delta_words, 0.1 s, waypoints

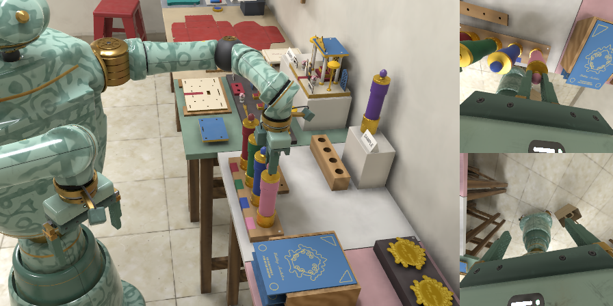R -236 657 572, 0 100 0, -66 0 -75, 110. L 128 722 880, 0 100 -1, 17 -1 -99, 19. Base. Camera 941, 2 61 79, 100 -4 0

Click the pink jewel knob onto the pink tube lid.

R right 0 L right 2 down 5 near 1 tipaway 1 close 10 B500500500
